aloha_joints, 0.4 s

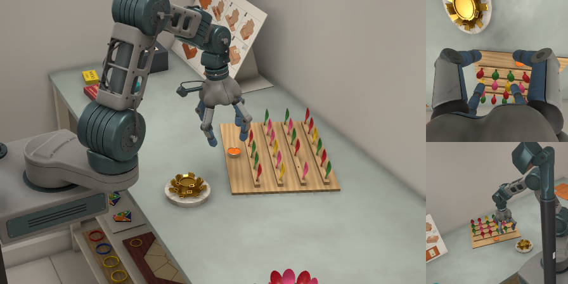R joints 54 -82 19 109 13 49 -7, 515 -12 139, 11 -11 -99, 91 42 5, 95, tips 0 -54 158, 55 0 158, 0 60 158, -55 0 158. Torso joints 585. Base. Camera -285 -1374 1085, 42 74 -53, 88 -48 1
[0.949, -1.423, 0.323, 1.911, 0.222, 0.851, -0.128, 0.59, 0.000, -0.054, 0.158, 0.055, 0.000, 0.158, 0.000, 0.060, 0.158, -0.055, 0.000, 0.158, 0.585, 0.000, 0.000, 0.000]

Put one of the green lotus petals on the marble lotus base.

[0.895, -1.275, 0.527, 1.636, 0.156, 0.893, -0.124, 0.37, 0.000, -0.034, 0.158, 0.036, 0.000, 0.158, 0.000, 0.040, 0.158, -0.036, 0.000, 0.158, 0.586, 0.000, 0.000, 0.000]
